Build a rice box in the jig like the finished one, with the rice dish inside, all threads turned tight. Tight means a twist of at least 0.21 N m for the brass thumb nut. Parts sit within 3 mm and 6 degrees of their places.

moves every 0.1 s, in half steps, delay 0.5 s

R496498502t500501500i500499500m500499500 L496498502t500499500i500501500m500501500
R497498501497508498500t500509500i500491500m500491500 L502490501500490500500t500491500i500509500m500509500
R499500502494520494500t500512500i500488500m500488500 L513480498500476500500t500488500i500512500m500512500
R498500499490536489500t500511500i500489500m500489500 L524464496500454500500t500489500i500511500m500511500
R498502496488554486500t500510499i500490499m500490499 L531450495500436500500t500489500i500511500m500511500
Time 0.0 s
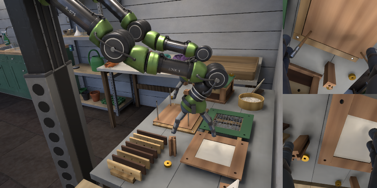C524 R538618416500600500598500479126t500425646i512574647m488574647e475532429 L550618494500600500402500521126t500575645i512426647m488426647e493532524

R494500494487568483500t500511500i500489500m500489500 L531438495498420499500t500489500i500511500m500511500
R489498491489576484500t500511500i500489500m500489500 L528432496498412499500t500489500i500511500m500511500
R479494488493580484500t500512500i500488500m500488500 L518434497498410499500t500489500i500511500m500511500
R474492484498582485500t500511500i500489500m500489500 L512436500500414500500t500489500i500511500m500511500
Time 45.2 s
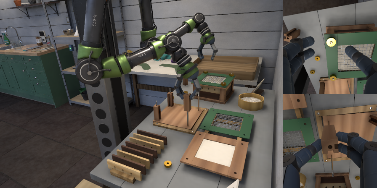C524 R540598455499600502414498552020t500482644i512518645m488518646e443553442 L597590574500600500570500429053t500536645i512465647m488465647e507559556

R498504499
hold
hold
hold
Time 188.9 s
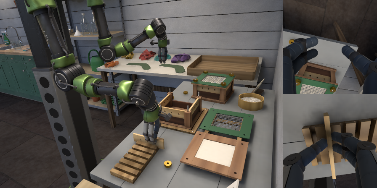C524 R499629426496600492448491415006t500487646i512510647m488510647e417564457 L529591585500600500539500592041t500530645i512471646m488471646e441566569

R501398505
R508384514
R517386529
R534406551
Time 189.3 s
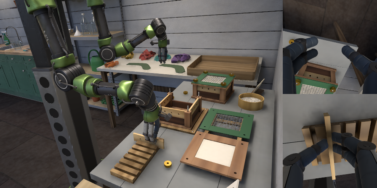C524 R499628426496600492448491415001t500491644i512509646m488509646e417564457 L529591585500600500539500592041t500530645i512471646m488471646e441566569

R553428574
R569448595499502502500
R578462610
R584470621
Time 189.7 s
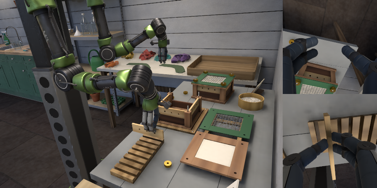C524 R500611427496600492448491415001t500491644i512509646m488509646e418564457 L529591585500600500539500592041t500530645i512471646m488471646e441566569

R586472624500500500500
R586474624
R584474623498500499500
R584474623
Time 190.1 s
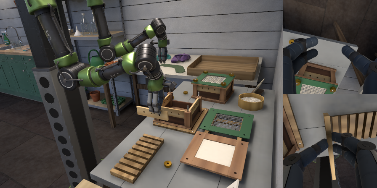C524 R509600439495600492448490415001t500491644i512509646m488509646e425563457 L529591585500600500539500592041t500530645i512471646m488471646e441566569

R584474623498500499500
R585474622500502500500t500527484i500476487m500477487
R583476618
R572486604500500500500
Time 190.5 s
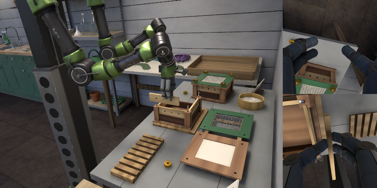C524 R524595460494599491448489415001t500491644i512509646m488509646e437559461 L529591586500600500539500592041t500530645i512471646m488471646e441566569

R559502585
R540530562
R524558538
R512576519
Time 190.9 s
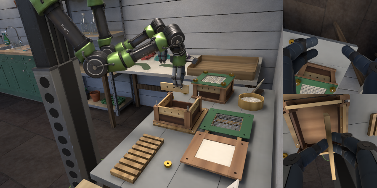C524 R540591481494599490447488416001t500490644i512509646m488509646e451552468 L529591586500600500539500592041t500530645i512471646m488471646e441566569

R504576505
R500560500
hold
R496512500
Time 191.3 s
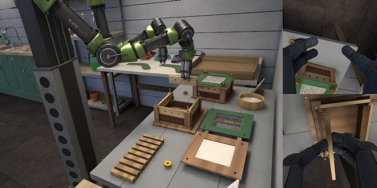C524 R550593495493599489448487416001t500490644i512509646m488509646e460546474 L529591586500600500539500592041t500530645i512471646m488471646e441566569

hold
hold
hold
hold
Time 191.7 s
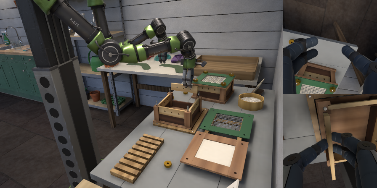C524 R551605497493599489448487416001t500490644i512509646m488509646e460546474 L529591586500600500539500592041t500530645i512471646m488471646e441566569

hold
hold
R498498496
hold
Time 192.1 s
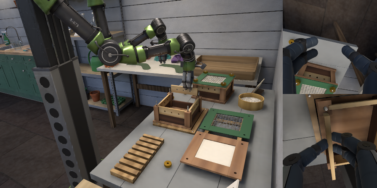C524 R551606497494599489448488416001t500490644i512509646m488509646e460546474 L529591586500600500539500592041t500530645i512471646m488471646e441566569

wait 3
R497500501
R496504500498502499500
R496506500
R496508500
R496506500498500499500
R497508498
R497508498t500526485m500476487
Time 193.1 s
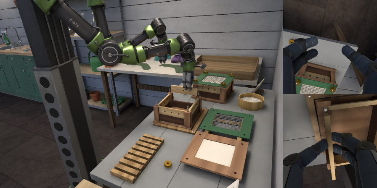C524 R551606497494599489448488416001t500490644i512509646m488509646e460546474 L529591586500600500539500592041t500530645i512471646m488471646e441566569

R498508499
R498508499
R498508499
hold
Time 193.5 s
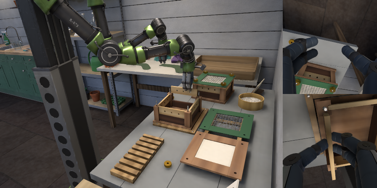C524 R551607497494599489447487416001t500490644i512509646m488509646e459546474 L529591586500600500539500592041t500530645i512471646m488471646e441566569

hold
hold
R496516500503498499500
R494532499
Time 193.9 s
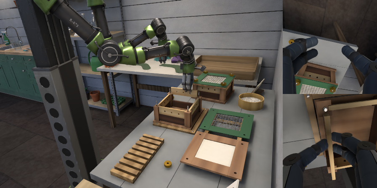C524 R551609497494599488447487416001t500490644i512509646m488509646e459546474 L529591586500600500539500592041t500530645i512471646m488471646e441566569

R494544499
R497542498
R498530499
hold
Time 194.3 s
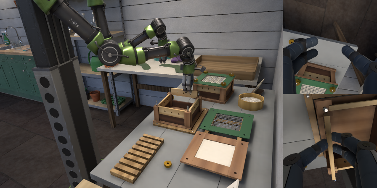C524 R551610497494599488447487416001t500490644i512509646m488509646e459546474 L529591586500600500539500592041t500530645i512471646m488471646e441566569

hold
hold
Rt500520490i500481491m500481490 L515502483500504500500t500505500i500495500m500495500
R497498498t500507497i500493497m500493497 L538506464500508500500t500513500i500487500m500487500
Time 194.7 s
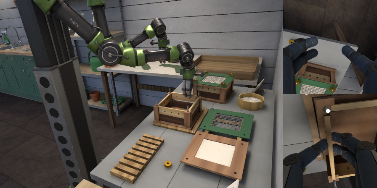C524 R551618497494599489448488416001t500490644i512509646m488509646e460546474 L529591586500600500539500592041t500530645i512471646m488471646e441566569

Rt500499500i500501500m500501500 L567510440500516500500t500521500i500479500m500479500
R498494499t500498500i500502500m500502500 L589514423500520500500t500525500i500474500m500474500
R498474499t500497500i500503500m500503500 L601516409500524500500t500526500i500473500m500473500
R497450498 L610518403500524500500t500525500i500477500m500474500
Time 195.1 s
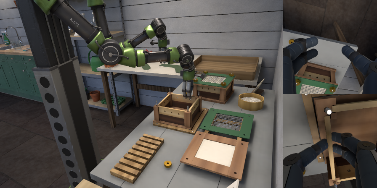C524 R551618497494599489448488416002t500490644i512509646m488509646e460546474 L529591585500600500539500592043t500531645i512471646m488471646e442566569

R495418497i500502500m500502500 L612518399499524497500m500483500
R493398496i500503500m500503500 L612518399499524497500t500510499i500490499m500491499
R487396487500502500500t500499500 L608516402499526497500
R476412474502506501500t500498500 L602516408498524499500i500497500m500499500
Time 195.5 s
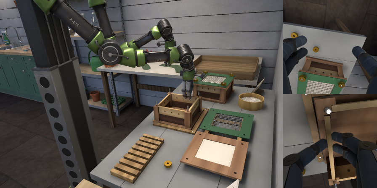C524 R551617497494599489448488416007t500487645i512511646m488511646e460546474 L543594574499600500549500587096t500557646i512444647m488444647e453564567

R457440451503512499500t500498501 L586512423498520499500
R442462430503516499500i500501500 L564510441498514499500
R424480410503522499500 L538504464
R411488395503524499500 L515500483499504497500
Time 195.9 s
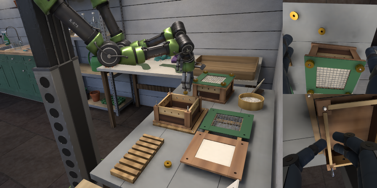C524 R550602496495599489448488416011t500486644i512514646m488514646e458547473 L563597557499600501561500579126t500575645i512427646m488427647e470560562

R404494388503528499500
R401496386503528499500
R401496386501528498500
R403496386501526498500
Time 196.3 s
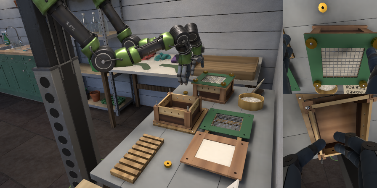C524 R542594486495599491441490420014t500484645i512515646m488515646e449553469 L575599546499600500568501573126t500575645i512426647m488426647e481554557

R405496387501526498500
R403498386503528499500
R403498386501528498500
R402496387501528498500
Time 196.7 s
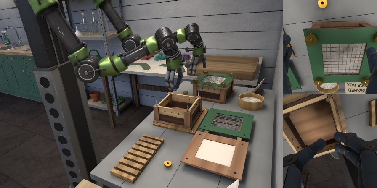C524 R528593470495600494430492429014t500484645i512515646m488515646e437559464 L576599545500600500569500573126t500575645i512426647m488426647e481554556

R402496387501528498500
R402496387502528497500
R403496386502526497500
R403496386501526498500
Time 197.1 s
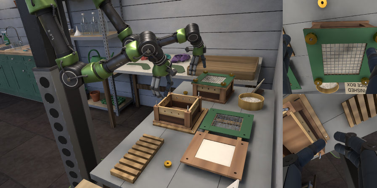C524 R509593448496600497418495443014t500484645i512515646m488515646e418564460 L576599545500600500569500573126t500575645i512426647m488426647e481554556

R403496386501528498500
R405498387499528497500
R407498390499526497500
R412496398499524497500
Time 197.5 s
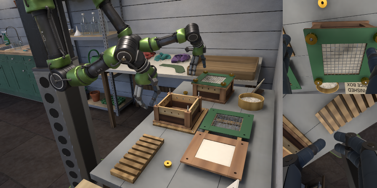C524 R493592428497600499410497457014t500484645i512515646m488515646e408565462 L576599545500600500569500573126t500575645i512426647m488426647e481554556

R425496415500520500500
R443498435500516500500
R467498461
hold
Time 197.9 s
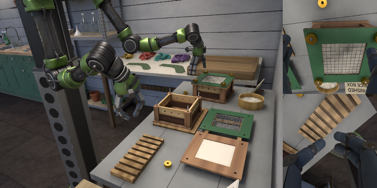C524 R479592411499600501404499471014t500484645i512515646m488515646e404566463 L576599545500600500569500573126t500575645i512426647m488426647e481554556

hold
R497498501
hold
L497498501
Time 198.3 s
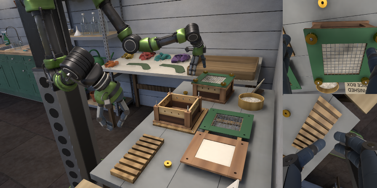C524 R466592397500600501402501482014t500484645i512515646m488515646e405566462 L576599545500600500569500573126t500575645i512426647m488426647e481554556

hold
R499500502
hold
R500500504
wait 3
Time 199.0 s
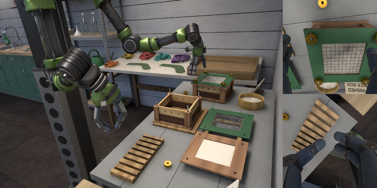C524 R466591396500600501402500483014t500484645i512515646m488515646e405566461 L576599545500600500569500573126t500575645i512426647m488426647e481554556

hold
B502501499
B509503494
B520506488
B530509481
B539511476
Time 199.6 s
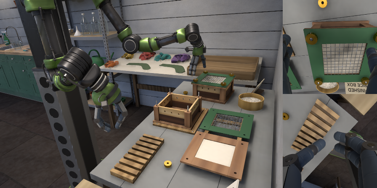C524 R466592397500600501402500483014t500484645i512515646m488515646e405566462 L576599545500600500569500573126t500575645i512426647m488426647e481554556

B546513472
B551515470
R500500500 B553515468
B553515467
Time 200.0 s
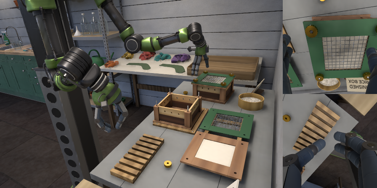C524 R468591394501600501401501486014t500484645i512515646m488515646e411566461 L583598539501600500571500570126t500575645i512426647m488426647e490554553

B551514468
B547514471
B541512474
B533510479
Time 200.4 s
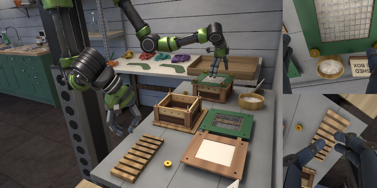C524 R479592388500600501400500493014t500484645i512515646m488515646e422566460 L604599524500600500576500565126t500575645i512426647m488426647e508554547

B524507485
B514504491
hold
hold
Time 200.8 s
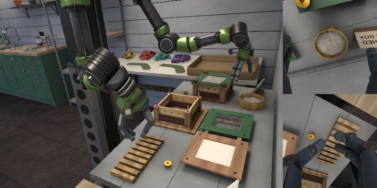C524 R489592380500600501400500504014t500484645i512515646m488515646e442566456 L628600502500600500582500557126t500575645i512426647m488426647e537554533

hold
hold
hold
hold
